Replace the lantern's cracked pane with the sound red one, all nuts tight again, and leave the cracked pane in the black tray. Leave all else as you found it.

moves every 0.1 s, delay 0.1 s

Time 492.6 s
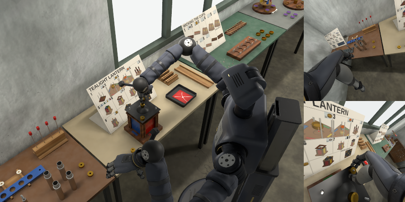C545 R483775533500600500518500598024t514525625i524565626m506565625r490543556l478541551e540702552 L472734391500600500597500474096t515512623i521394624m504394625r487393622l472396602e515745334

R500500500500448500500i500501500m500502500r500500501l500500501
R500500500499448500500t500501500i500501500r500499502l500500503e536502531
R501500499499448500500t501501500r500498506l500499503
R501500500499448500500m500501500l501497503
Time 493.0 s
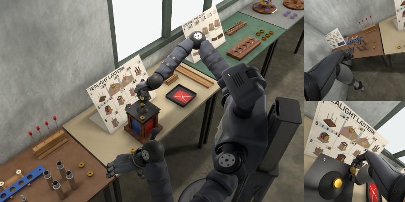C545 R483775533501600500443500582028t514524624i524567626m506567625r490542557l478541552e554701564 L472734391500600500597500474096t515512623i521394624m504394625r487393622l472396602e515745334

R500500500499449501500t501501500r500499503l500499503
R500500501499451501500r500500502l500500502e534525525
R500500501499455500500r500500502l500500502
R499500501499460500500
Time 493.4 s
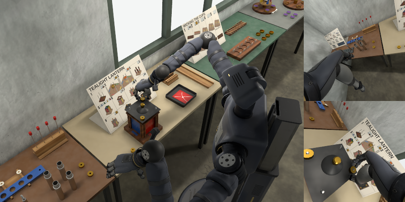C545 R483775533500600501401500512027t515526624i524567626m506568625r490540562l478540556e570709576 L472734391500600500597500474096t515512623i521394624m504394625r487393622l472396602e515745334

R499500500499463500500r500500502l501500502
R499500500499463500500r500500502
R499500501499463500500r500500502l501500502e498524505
R499500501499464501500e494529504
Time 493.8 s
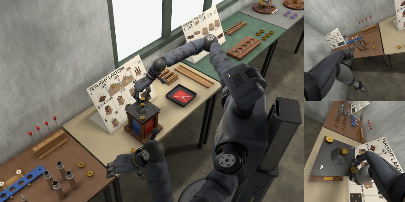C545 R483775533500600501410501456027t515526624i524567626m506568625r490540565l479540558e574715580 L472734391500600500597500474096t515512623i521394624m504394625r487393622l472396602e515745334

R500501501500468500500
R500500500500475500500
R500499499500486500500
hold
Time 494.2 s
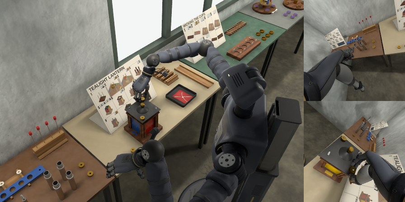C545 R483775533500600500434500425027t515526624i524567626m506568625r490540566l479539559e571724580 L472734391500600500597500474096t515512623i521394624m504394625r487393622l472396602e515745334

hold
hold
R500500500500501500500t500505500i500495500m500495500
R500500500
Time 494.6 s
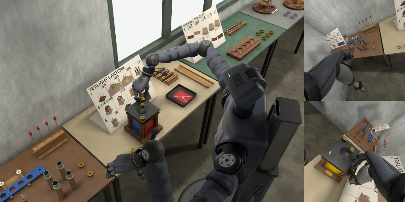C545 R483775533500600500437500423027t515526624i524567626m506568625r490540566l479539559e570724580 L472734391500600500597500474096t515512623i521394624m504394625r487393622l472396602e515745334

R500500501500502500500t500505500i500494500m500495500
R501500501500503500500t500500499m500495500
R501500500500504500500t500499500i500499500m500495500
R500501500500506500500t500504499i499496499m500498499
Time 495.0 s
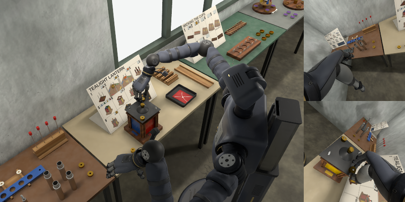C545 R483775533500600500434500424019t515529625i524564626m506563626r490540566l479539559e571724580 L472734391500600500597500474096t515512623i521394624m504394625r487393622l472396602e515745334

R500501500500514500500t501510498i499495498m500497498r500500498l500500499
R501500501500523500500t502515496i499493498m499496497r500500497l500500497
R501500501500530500500t502511497i499495498m499497498e509488501
R500500500500535500500m500496498r500500497
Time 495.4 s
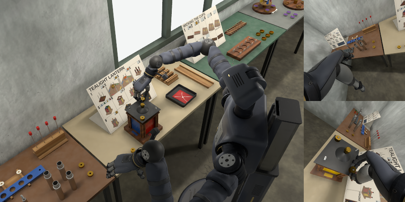C545 R483775533500600500417500444017t514531624i524563626m506562625r490540564l479539557e573723581 L472734391500600500597500474096t515512623i521394624m504394625r487393622l472396602e515745334

R500500500500538500500t503509498r500500497l501501498
R500500500500539500500l501501498e495495497
R500500500500541500500t504509498r500500497l501501498
R500500500500544500500t504510498i499494499m499495498l500500498
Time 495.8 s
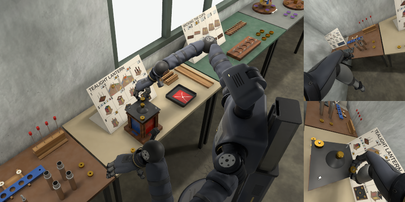C545 R483775533501600500400501497017t513530624i524563625m507563625r490540561l479540555e574718581 L472734390500600500597500474096t515512623i521394624m504394625r487393622l472396602e515745334

R499500500500547500500t505511497m499494498r500501497l500500498
R499500500500548500500i499493498l500500498
R499500500501546500500t506513497r500501498l500501498
R499500500501540500500t504514496e467492479
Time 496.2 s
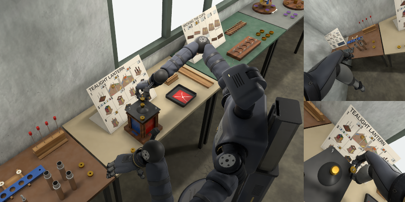C545 R483775533500600499416500554016t514530624i524562626m506561625r490541558l479540553e563715575 L472734390500600500597500474096t515512623i521394624m504394625r487393622l472396602e515745334

R500500501500530500500r500501499
R500500501500516500500t505514496l500501499
hold
Rt506513496i498494498m500495498r499501499
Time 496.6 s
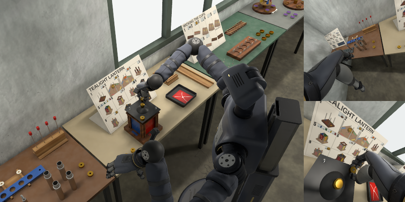C545 R483775533499600500446499584016t513530624i525561625m506561625r490542557l478542551e553713569 L472734390500600500597500474096t515512623i521394624m504394625r487393622l472396602e515745334

R500500501500501499500
hold
hold
R500500501499507500500t507514496
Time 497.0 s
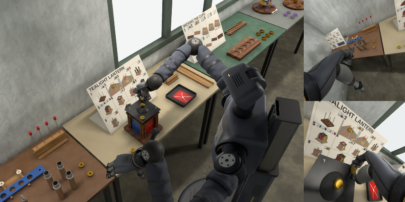C545 R483775533500600501447499585016t513530624i524561625m506561625r490543556l478542551e552713568 L472734390500600500597500474096t515512623i521394624m504394625r487393622l472396602e515745334

R500500501499513500500
R500500501500514500500e490497491
R500500501500513500500
R500500501500508500500
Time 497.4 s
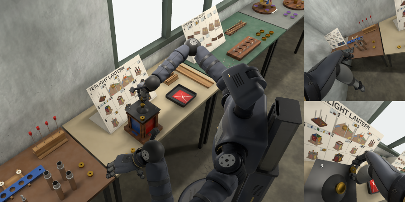C545 R483775533500600500461500592016t514530624i524561625m506561625r490543556l478542551e550713566 L472734390500600500597500474096t515512623i521394624m504394625r487393622l472396602e515745334

hold
hold
hold
R500500501500507500500
R500500501500514500500
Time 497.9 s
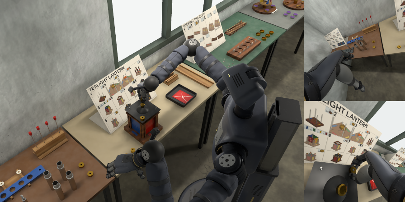C545 R483775533500600500466500594016t514530624i524561625m506561625r490543556l478542551e548712565 L472734390500600500597500474096t515512623i521394624m504394625r487393622l472396602e515745334

R500500501500515500500
R499500500500512500500
R499500500499507500500t508514496i498493498m500497499
hold
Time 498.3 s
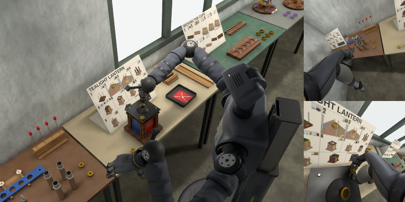C545 R483775533500600501482499598016t514530624i524562625m506560624r490543556l478542551e545713562 L472734390500600500597500474096t515512623i521394624m504394625r487393622l472396602e515745334

hold
Rt505507499i500496499m500498500
Rt499500500i501500500m499500500
Rt500499500i500501500m500501500
R499500500t500498500i500503500m500503500
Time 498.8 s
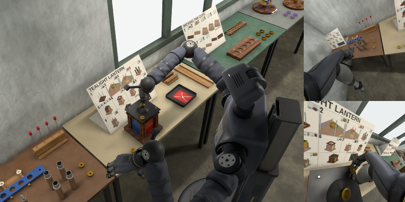C545 R483775533500600500486500599018t512529624i524562625m506561625r490543556l478542551e545713562 L472734391500600500597500474096t515512623i521394624m504394625r487393622l472396602e515745334

R499500500t501497500i500504500m500504500
Rt502492500i500509500m500509500r500499502l500499501
Rt503490500i500510500m500511500r501497503l501497503
Rt502494500r500498506l500499504
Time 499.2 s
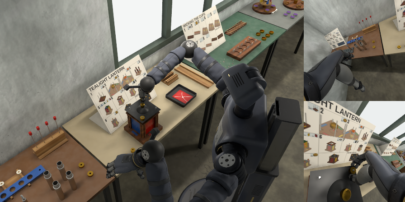C545 R483775533500600500486500599030t513523624i524569625m506567625r490542557l478541551e545713562 L472734391500600500597500474096t515512623i521394624m504394625r487393622l472396602e515745334

Rr500499504l500499503
Rr500500503l500499506
Rr500500502
Rr500500502l501500504
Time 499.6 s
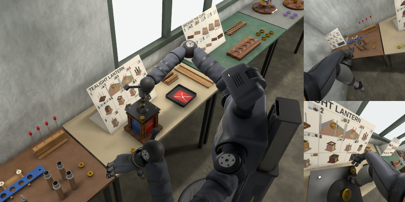C545 R483775533500600500486500599040t515519624i524574625m506574625r490540562l478539555e545713562 L472734391500600500597500474096t515512623i521394624m504394625r487393622l472396602e515745334

R500497500r500500502e500495498
R500493500r500500502e501488496
R500483499500498500500r500500502e504482496
R500472497500494500500r500500502e507479497
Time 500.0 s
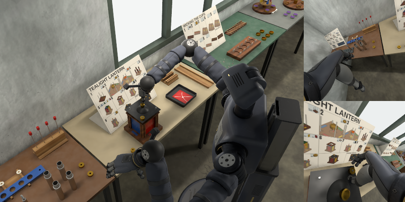C545 R483774533500600500486500599040t515519624i524574625m506574625r490540564l479539559e545711561 L472734391500600500597500474096t515512623i521394624m504394625r487393622l472396602e515745334

R497468488500489500500
R492472473500484500500
R486484459500480500500
R483499450500478500500e481496477
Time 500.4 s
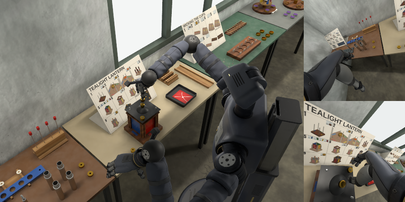C545 R480761525500600500467500594040t515519624i524574625m506574625r490540566l479539559e546703559 L472734391500600500597500474096t515512623i521394624m504394625r487393622l472396602e515745334

R482514447500477500500e478502475
R483522447500477500500e477507475
R484528450500477500500e476516478
R485532452500477500500e477522480
